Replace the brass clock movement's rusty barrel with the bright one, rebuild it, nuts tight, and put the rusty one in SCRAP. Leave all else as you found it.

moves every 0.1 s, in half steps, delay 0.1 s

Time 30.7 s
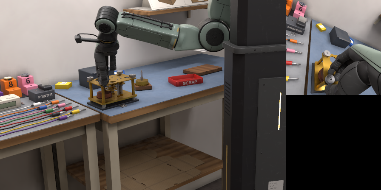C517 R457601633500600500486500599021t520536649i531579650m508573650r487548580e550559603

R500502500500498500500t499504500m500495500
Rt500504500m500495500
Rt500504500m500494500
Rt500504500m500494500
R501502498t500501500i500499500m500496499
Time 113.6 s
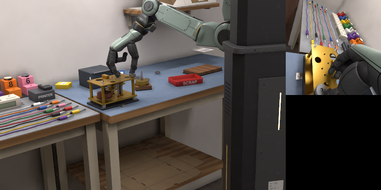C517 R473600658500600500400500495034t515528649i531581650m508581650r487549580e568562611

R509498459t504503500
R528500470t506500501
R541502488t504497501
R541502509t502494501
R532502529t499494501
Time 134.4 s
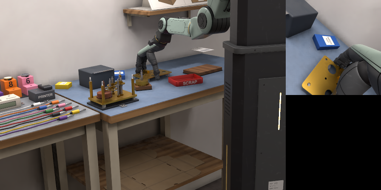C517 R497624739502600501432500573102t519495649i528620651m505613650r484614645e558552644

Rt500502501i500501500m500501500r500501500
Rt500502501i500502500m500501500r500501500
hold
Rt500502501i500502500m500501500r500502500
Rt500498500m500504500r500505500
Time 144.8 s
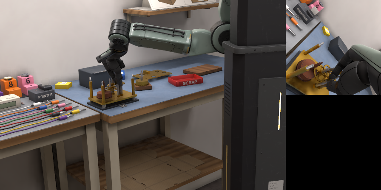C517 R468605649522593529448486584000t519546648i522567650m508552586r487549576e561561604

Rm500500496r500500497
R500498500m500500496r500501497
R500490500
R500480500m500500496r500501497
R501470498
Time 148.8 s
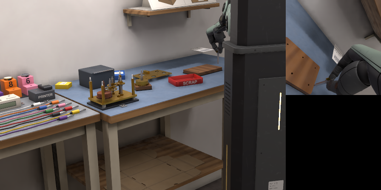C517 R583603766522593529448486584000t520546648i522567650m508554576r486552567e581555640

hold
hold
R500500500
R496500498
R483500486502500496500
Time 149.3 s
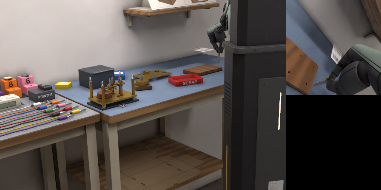C517 R583603767522593529448486584000t520546648i522567650m508554576r486552567e582555641

R475502479501500494500
R484502484
hold
R500500500
hold
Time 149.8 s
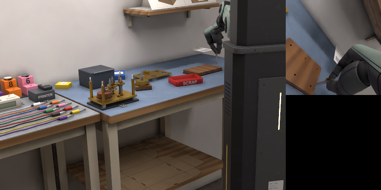C517 R580603763525592530447487584000t520546648i522567650m508554576r486552567e580556637

R499502502
R498510499502500501500
R500516500503500504500
R502516501
R502512501
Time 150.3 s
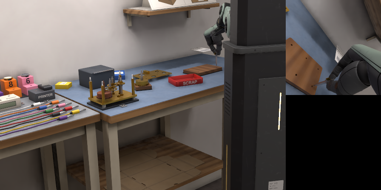C517 R580605764523592531447485584000t520546648i522567650m508554576r486552567e580556637

R500510500
R499508497
R498504499
R500502500
hold
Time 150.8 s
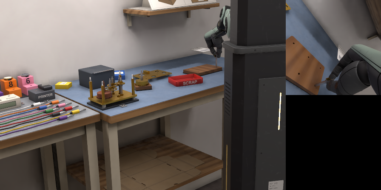C517 R580608764523592531447485584000t520546648i522567650m508554576r486552567e580557637

hold
R500502500
R500506500
R500506500
R500506500t501510497i502489496
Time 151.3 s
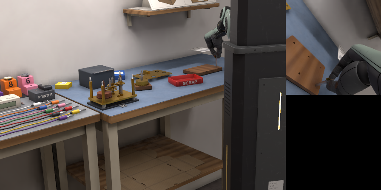C517 R580609764523592531447485584000t520546648i522567650m508554576r486552567e580556637

Rt500503499i500496499
Rt500499500i500501500
hold
Ri500501500
Rt501500500i500501500
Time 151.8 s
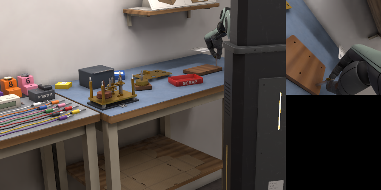C517 R580610764523592531447485584000t520544648i522569650m508554576r486552567e580556637

Rt500497500i499503500
Rt500494500i499505500m500499503r500499503
R500496500m500499504r500499506
R498478499m500499509r500499506
R496462495m500500506r500499507
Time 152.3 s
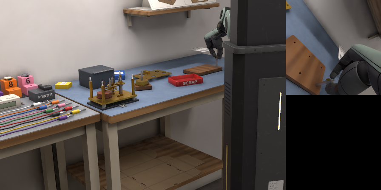C517 R580609764523592531447485584005t520539648i521574650m508553580r487550572e580556637

R477458480501498503500t500495501i500504500m500501505r500499506
R452462462502496505500t500492501i499507500m500500503r500498505
R427462442505496507500t500490500i499509499m500500503
R412460427504494509500i499507500
R405458420503492511500m500500502
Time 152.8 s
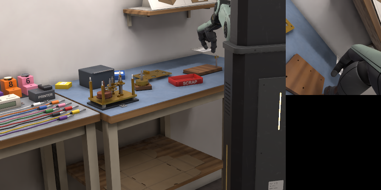C517 R567598754518592534446481582018t520530649i520582650m508553588r487548579e578559629

R401456418505492512500
R403462415503492511500
R405470411501492510500
R404478409501492510500
R404482404501492510500
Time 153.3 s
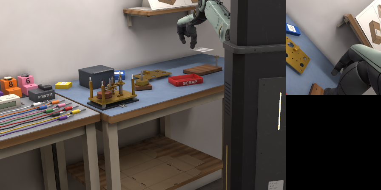C517 R540587730507592538443473577022t520528648i520585650m508553589r487548579e576562609

R410488403502494508500
R414494403502494508500
R420498408501494507500
R426502414502496505500
R429504418502496505500
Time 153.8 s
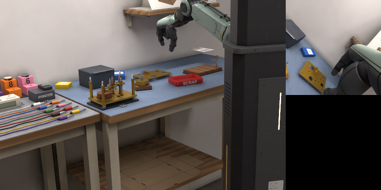C517 R516585704500591541441467574022t520528648i520585650m508553589r487548580e584562593

R433506418501494507500
R435508419501494507500
R432512415501492510500
R430514411501488514500
R426520407504484518500
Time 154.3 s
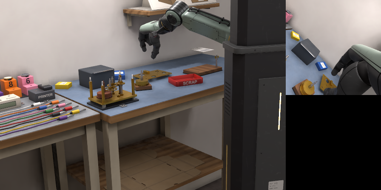C517 R497587681491590543440461569022t520528648i520585650m508553589r487548580e594560591

R422526400505478523500
R428530406506474531500
R440530422507470533500
R454530438506470531500
R468524458503476524500
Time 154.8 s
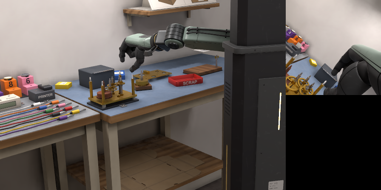C517 R477593657460581543438441552022t520528648i520585650m508553589r487548580e603559595

R483518477500484516500
R493510492
hold
R500500500
hold
R500508500
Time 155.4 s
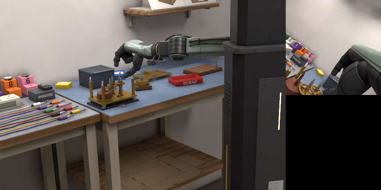C517 R473595652448576540440435546022t520528648i520585650m508553589r487548580e605558595

R500520500
R501528498
R501532498
R500532500
R500532500
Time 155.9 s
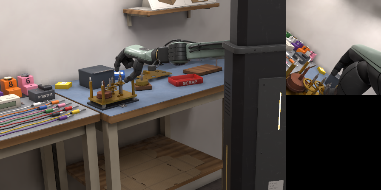C517 R473601652448576540440435546022t520528648i520585650m508553589r487548580e604558595

R500530500
R500526500
R499520502500498500500t500503501i500496500
R497510501t500505500i501494500
R496506503t500505500i501494500
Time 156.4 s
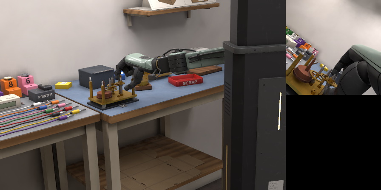C517 R473608652448576540439435546021t520528649i520584650m508553589r487548578e602559595

R494506503t500505500i501494500
R494506503t500504500i500494500r500500502
Rt499504500i500494500
Rt500504500i501494500
Rt500505500i501494500
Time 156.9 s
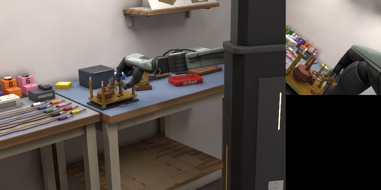C517 R473608653448576540439435545009t520536649i521574651m508553589r486548577e602559595

Rt500502499i500497499
Rt501507498i501492497m500499499r500500501
Rt501513496i502487495m500500496r500501498
Rt501515495i502485495r500501497
Rt501515495m500500496r500501497
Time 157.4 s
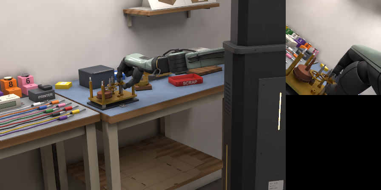C517 R473608653448576539439435545004t520538648i521570650m508553588r486549576e602559595

Rm500500496r500501497
Rt502513496m500500496r500501497
Rm500500496r500501497
hold
R500496500t502512497m500500497r500501497
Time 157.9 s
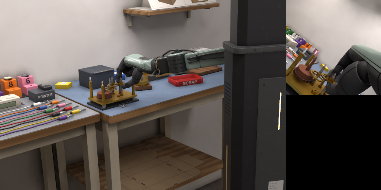C517 R472609653448576539439435545003t519540648i521571650m508553581r486551570e601559595

R500488500m500500497
R500476500t502508498i502490497m500500497
R501468498t501505499i501494498m500501497
R501458498m500501499r500499500
R501442498
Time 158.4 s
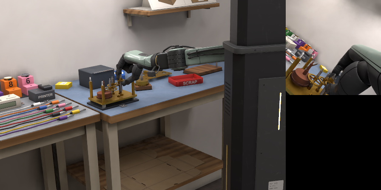C517 R472604653448576539439435546004t520538648i522570650m509554576r486552567e603559595

R500432500t501508498i501493498
R499430502t501510498i501491498
R502428508t502511497i502490497
R505428521t502512497i502488496
R506426535t502513496i502486495
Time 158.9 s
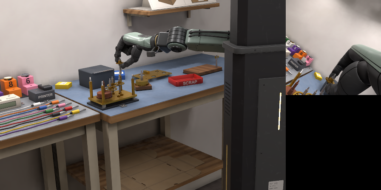C517 R473586653448576539439435546004t520539648i522570650m509554576r486551568e605558594

R507428545t502514496i502486495
R508430548500502500500m500500499
R508422552
R510414560
R516414566
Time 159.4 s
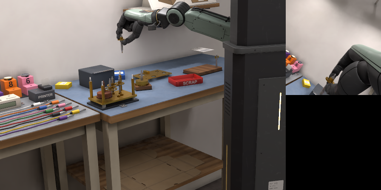C517 R475566665448576539440435546004t520539648i522570650m509554576r486551568e599559591

R520416572
R527428581502502501500
R536442588
R545464593500502500500
R552486592500504500500
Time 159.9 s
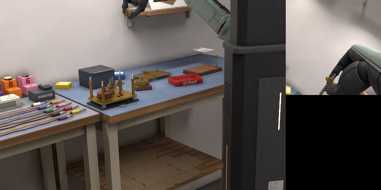C517 R481545686448576540440435546004t520539648i522570650m509554575r486551568e583562597

R558510589
R563528585
R566542579
R567552573501504498500
R569558570
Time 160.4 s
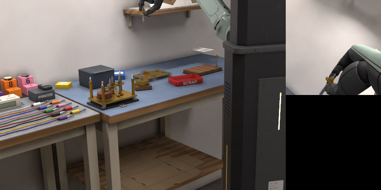C517 R498549711448576540441435547004t520539648i522570650m509554575r486551568e577562605

R570560568500504500500
R568562567
R569564565
R570566563
R568564563501504498500
